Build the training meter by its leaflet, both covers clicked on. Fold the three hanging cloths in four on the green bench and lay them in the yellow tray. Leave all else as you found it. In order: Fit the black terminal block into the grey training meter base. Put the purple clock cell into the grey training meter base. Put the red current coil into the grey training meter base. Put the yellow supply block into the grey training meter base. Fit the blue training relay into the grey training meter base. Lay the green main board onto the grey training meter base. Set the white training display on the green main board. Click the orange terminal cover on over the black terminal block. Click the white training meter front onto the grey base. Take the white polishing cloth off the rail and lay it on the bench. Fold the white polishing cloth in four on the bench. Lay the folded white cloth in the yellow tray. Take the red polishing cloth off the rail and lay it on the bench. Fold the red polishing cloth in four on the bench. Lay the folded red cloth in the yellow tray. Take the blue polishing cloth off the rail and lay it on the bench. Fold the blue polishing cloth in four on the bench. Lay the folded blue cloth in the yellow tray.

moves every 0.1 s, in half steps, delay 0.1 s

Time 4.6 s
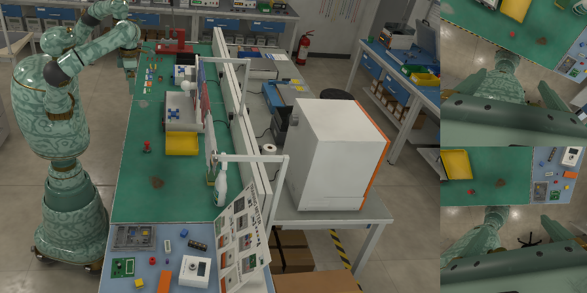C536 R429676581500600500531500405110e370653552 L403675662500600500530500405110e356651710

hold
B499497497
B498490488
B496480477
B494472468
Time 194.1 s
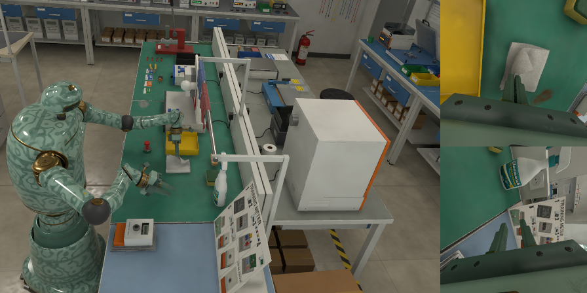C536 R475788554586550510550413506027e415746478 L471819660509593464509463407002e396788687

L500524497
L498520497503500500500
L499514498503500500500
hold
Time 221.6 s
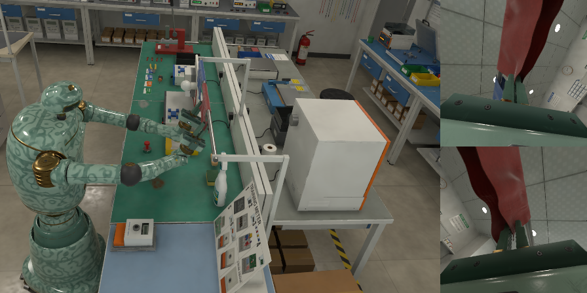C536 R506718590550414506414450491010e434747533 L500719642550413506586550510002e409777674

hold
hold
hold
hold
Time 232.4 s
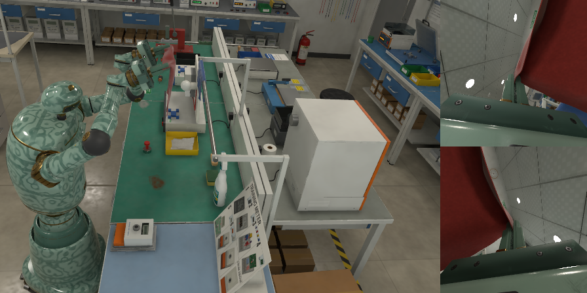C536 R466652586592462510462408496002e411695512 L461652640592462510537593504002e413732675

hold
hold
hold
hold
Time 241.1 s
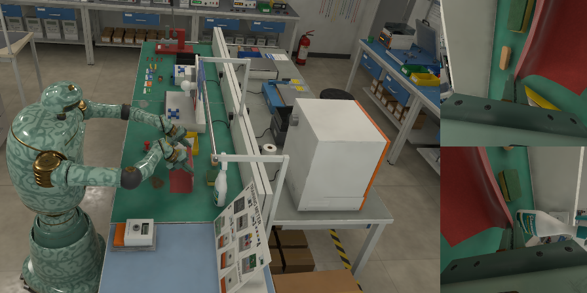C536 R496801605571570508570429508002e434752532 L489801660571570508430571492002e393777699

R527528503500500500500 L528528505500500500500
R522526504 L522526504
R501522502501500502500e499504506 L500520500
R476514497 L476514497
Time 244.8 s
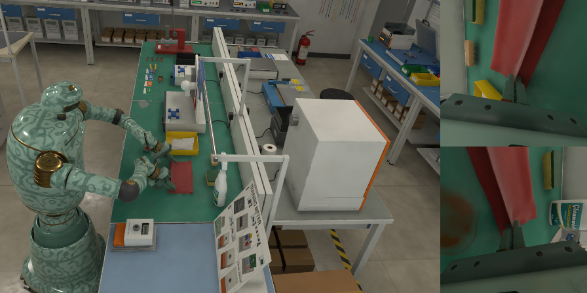C536 R473826600570571508570429508002e432765527 L469825656570571508430571492002e380788703

hold
hold
R497498500 L497498500
R487490499 L486492498
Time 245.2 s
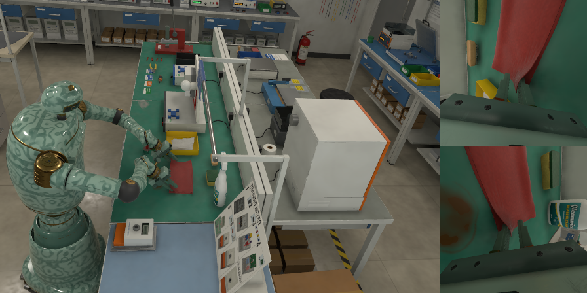C536 R473825600570571508570430508018e432764527 L469824656570571508430570492018e380788704

R475482496 L472484495
R465472488 L460472492
R461466483502500499500 L457466488498496501500
R471466479500500497500 L472466485493486505500
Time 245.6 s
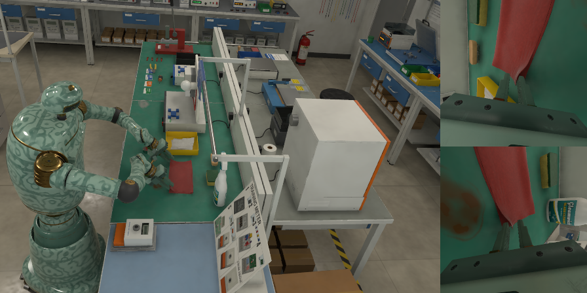C536 R468821599570571508570429508018e432763525 L463820655570571508430571492018e378787705

R485472476499500496503 L489472481487474506503e530500476
R498474472501500494500 L501474477484468509500e542504465
R502472469501502494500 L507474475485468510503
R501472467501502494500 L507474475485468510500
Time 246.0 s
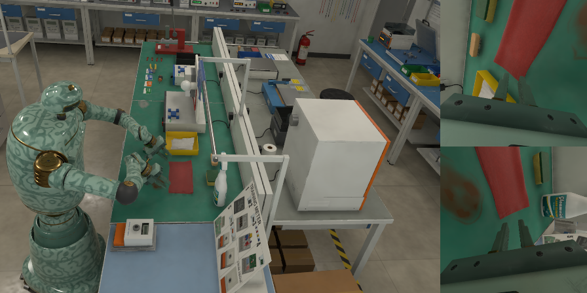C536 R465814593573568508568427507021e432759518 L461813650563576514429564470022e385788700

R501474467499500496500 L507472475486468508500
R501474467499500496500 L507472475486468508500
R502472469501500494500 L509472474484468509500
R502472469501500494500 L507474475485468510500
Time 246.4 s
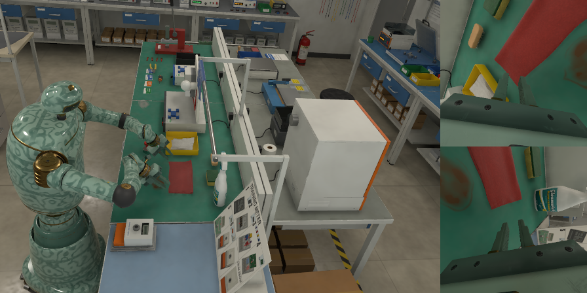C536 R466809587575566508565425507021e431757512 L463808645555581519434556450022e392788693

R501474467501500494503e492480469 L506474474485468510504
R501474467501500494500 L506476474484468509500
R504474468501500494500 L508480473484468509500
R508474467500500493500 L510488469484468509500e536462472
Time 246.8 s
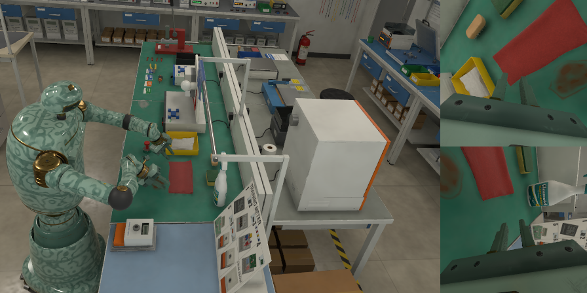C536 R466804580577563509562422507024e430754505 L464804640545587520444545430026e400784685

R510476466 L513496464484468509504e538458473
R512478465499500496500 L517504461484468509500e533468467
R513478464501500494503 L520508459484468509500
R516478464501500492500 L520510456484470509500
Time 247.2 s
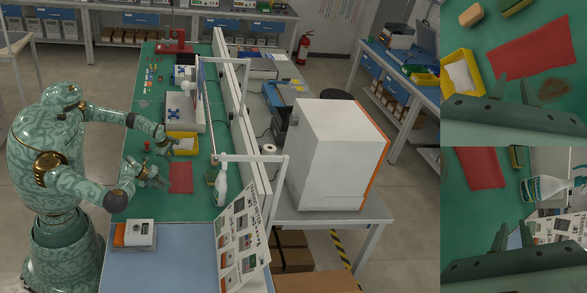C536 R469799573580560509559420507024e427751498 L467803632534592520460533414030e408776678

R513480464 L520512456484470509504
R515480462500500493500 L519510457484468509500
R516478464500502493500 L520510456484468509500
R516478464501500494500 L519510454486470508500
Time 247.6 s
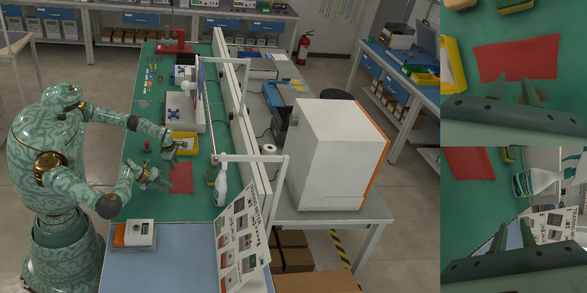C536 R473794564583555509555416506027e422750488 L472806622521597515482519403034e413773665

R515478465501500494503 L520510456485470506505
R515478465501500492500e477488467 L520510456483468507500
R515478465 L522510458483470507500
R512484472499500496500 L516508464487476506500
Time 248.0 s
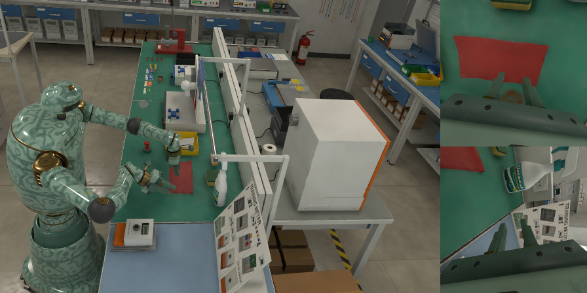C536 R476790556585551510551414506030e417747481 L477809612512599508503507400039e416770654

R508488480500500497500 L510506476492484503500
R503494490500500497500 L505502489496492501500
R500496497
L500498500
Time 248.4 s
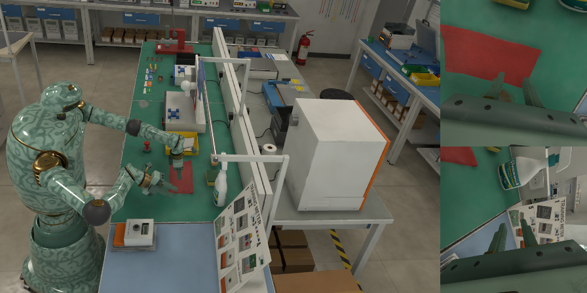C536 R477789554586550510550413506030e416747479 L478810609510599505511504401039e416769650

hold
hold
L500506493
L501516487503500500500
L503526480506500501500
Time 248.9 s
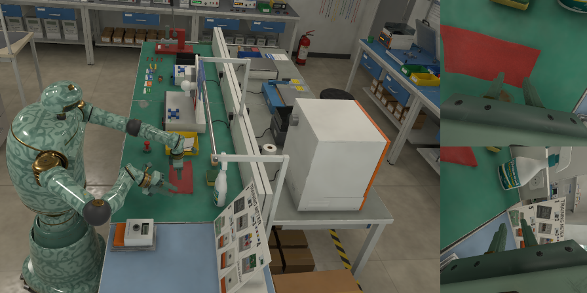C536 R477789554586550510550413506030e416747479 L478810608510599505511503401039e416769649

L504532475506498501500
L504536475506498501500
L504536475506500501500
L504536475504500502500
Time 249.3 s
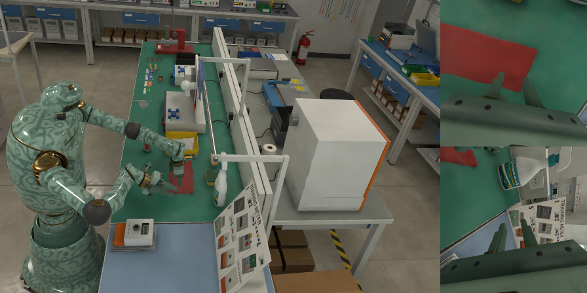C536 R477789554586550510550413506030e416747479 L479817604509599509512508401039e416769642

L503536476504500502500
L502530486
L501522494
hold
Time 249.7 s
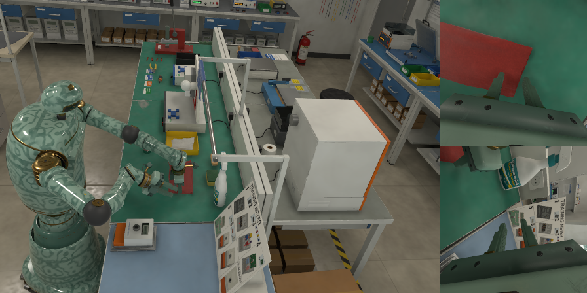C536 R477789554586550510550413506030e416747479 L480825599507599512511511401039e414768631

hold
L498500501
L498500501
hold
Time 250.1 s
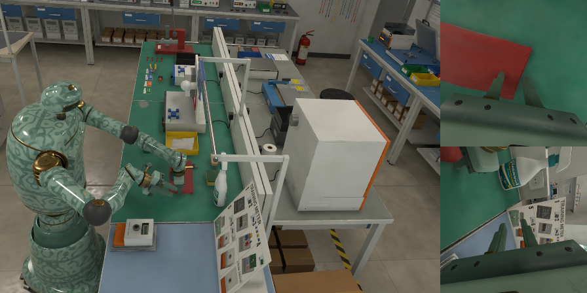C536 R477789554586550510550413506030e416747479 L480826599507599511511510401039e414768631

L500500500
L499502498
L499504498
L498506501
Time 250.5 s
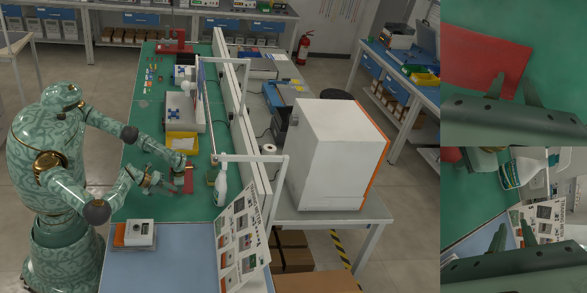C536 R477789554586550510550413506030e416747479 L480827599507599511511510401039e414768631

L498506501
L500504500
L500498500
L498498501500500500503
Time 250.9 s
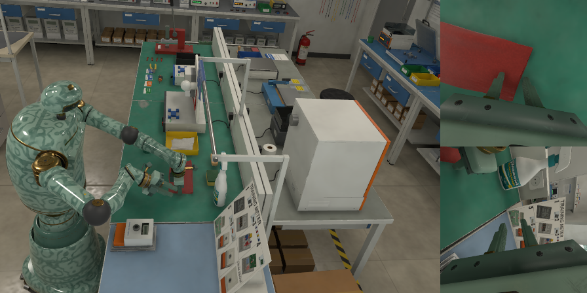C536 R477788554586550510550413506030e416747479 L480827599507599511511510401039e414768631

hold
hold
hold
hold
L500500500
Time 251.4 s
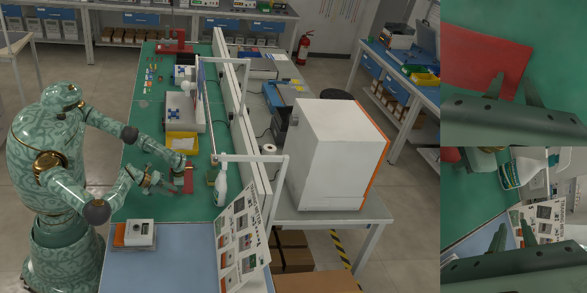C536 R477789554586550510550413506030e416747479 L480827599507599511511510401042e414769631

L500502500
L500504500
hold
L500504503502498499496
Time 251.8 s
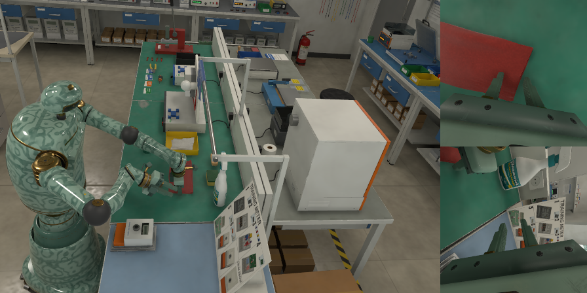C536 R477788554586550510550413506030e416747479 L480827599507599511511510401042e414769631

hold
L499504506500500500491
L499504508500500500500
L500502510502500499495
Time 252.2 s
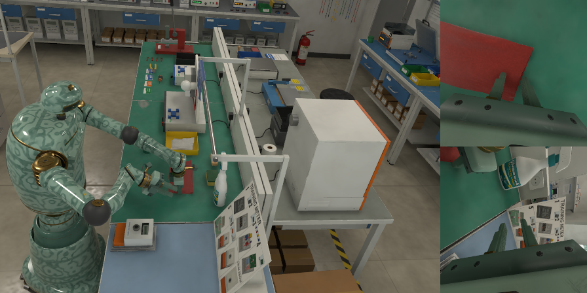C536 R477789554586550510550413506030e416747479 L480827599508599510511510401033e414769632

L498502511
L499502508500500500495
L499504508
L499504508503500500496
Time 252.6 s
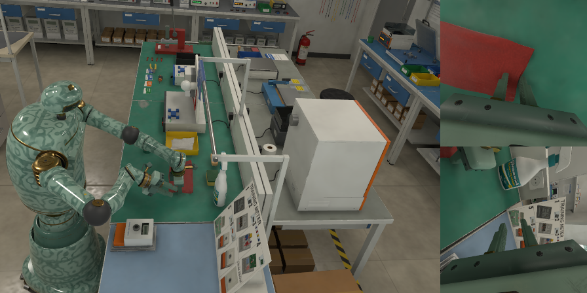C536 R477789554586550510550413506030e416747479 L480828601508599510511509401024e414770634

L499504508503498500500
L497502510503498500493
L498504511
L499502508500500500496
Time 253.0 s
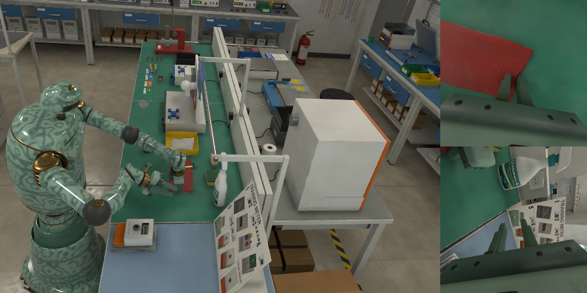C536 R477789554586550510550413506030e416747479 L480828602508599511512510401014e414771635

L499504508
L499504508500500500495
L497504507500500500495
L499506506
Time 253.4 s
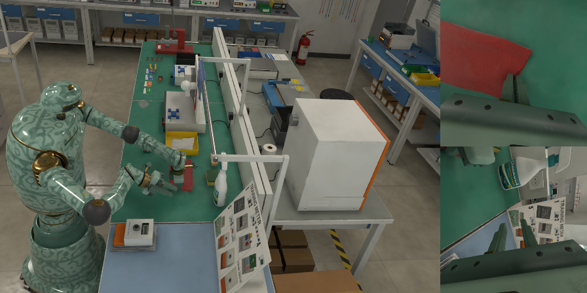C536 R477788554586550510550413506030e416747479 L480827603508599511512510401006e414771636

L500504503
hold
L500504503500500500490
hold
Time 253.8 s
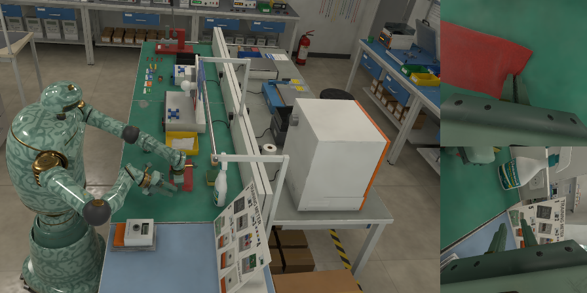C536 R477789554586550510550413506030e416747479 L480827603508599511512510401004e414771637

L498506501
L498508501
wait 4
L498502501
L500496503
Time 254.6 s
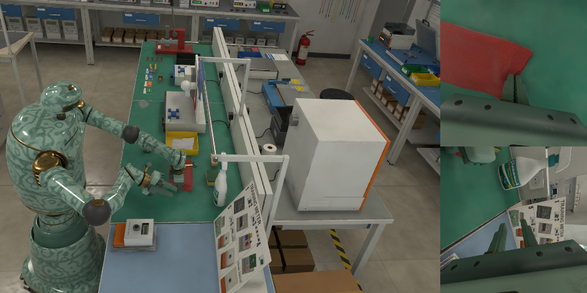C536 R477789554586550510550413506030e416747479 L480827603508599511512510401003e414771637

L498490504500500500500
L498484504
L499478506
L497474507
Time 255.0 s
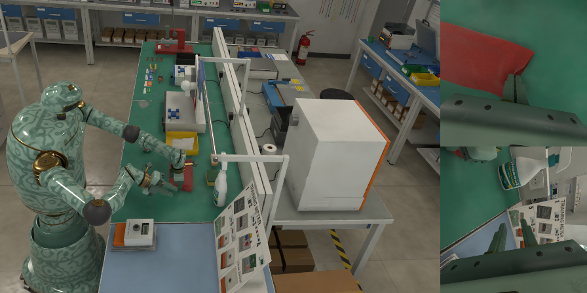C536 R477789554586550510550413506030e416747479 L480824604508599511512510401002e415771639

L496476508497500500500
L499478508
L499484508
L498488504
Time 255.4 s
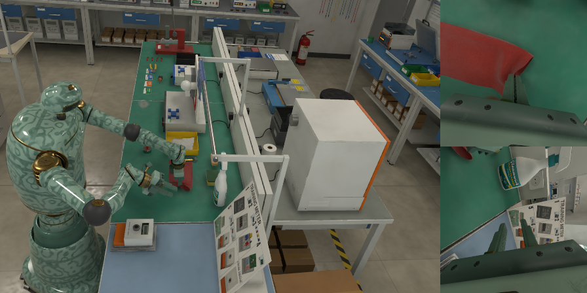C536 R477788554586550510550413506030e416747479 L479820606508599510512509401002e415771642

hold
hold
hold
L499492506498500501500
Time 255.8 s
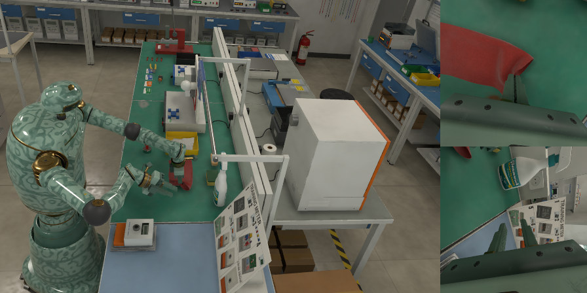C536 R477789554586550510550413506030e416747479 L479819606508599510512509401002e415770642

L499484508
L498476514497500502500
L497472517497500502500
L497468520497500502500
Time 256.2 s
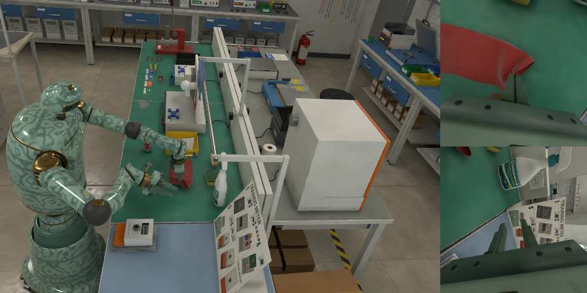C536 R477789554586550510550413506030e416747479 L479814609507599508512507401002e416769645

L498468521497500502500
L496472522496500501500
L496474525496502501500
L495478528496502501500
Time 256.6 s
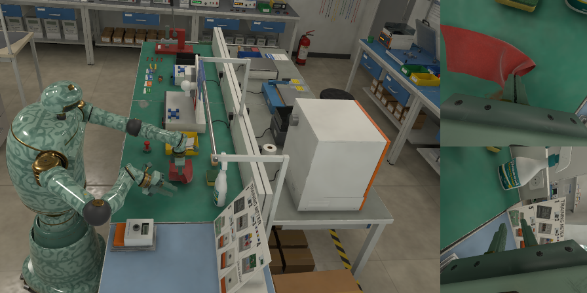C536 R477789554586550510550413506030e416747479 L479809613506600505512505401002e416768649

L495480528496500501500
L495482528496500501500
L496480530494500499500
L496484532494500499500
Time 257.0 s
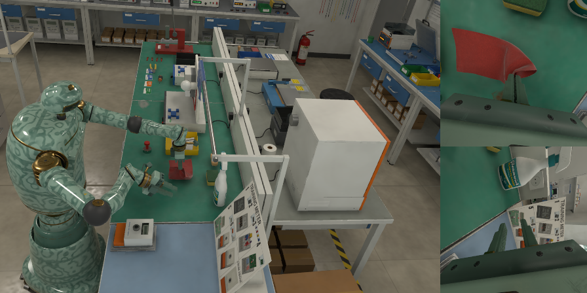C536 R477789554586550510550413506030e416747479 L478804620506600501511501401002e416768658

L494488533494500499500
L494490533494500502500
L494492533493500500500
L494492533494500499500
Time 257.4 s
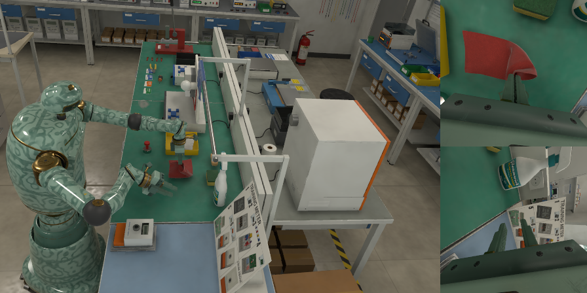C536 R477789554586550510550413506030e416747479 L477802626506600497511497401002e415769663

L494494533494502499500
L496498532493502500500
L496502532493500500500
L494504533492500499500
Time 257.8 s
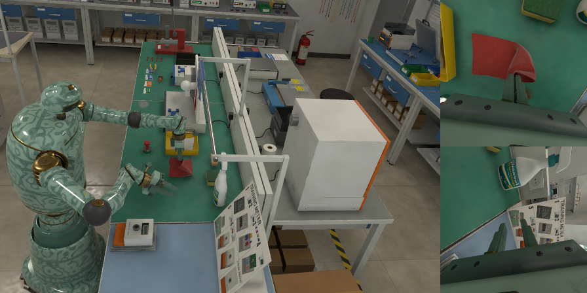C536 R477789554586550510550413506030e416747479 L477802634507599492510491401002e412770672

L494506533492500499500
L494508533490500500500
L495510531490502500500
L495510531490502500500
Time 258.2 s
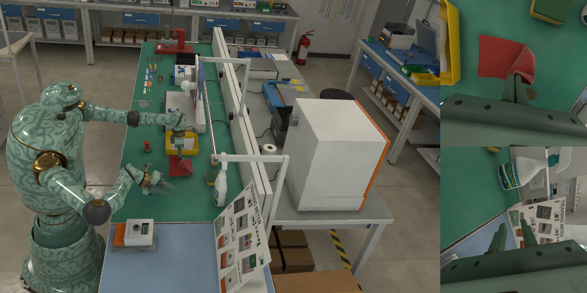C536 R477789554586550510550413506030e416747479 L476803640508599486510485402002e410772676

L495512531490500500500
L495514528489500498500
L496516530489500498500
L497518527489500498500
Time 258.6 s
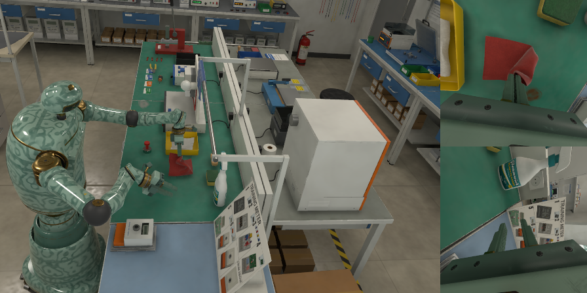C536 R477789554586550510550413506030e416747479 L475807647508597477509476403002e405777682

L497520527489500498500
L496522525489502498500
L495522523490500500500e485522506
L496524522492500499500
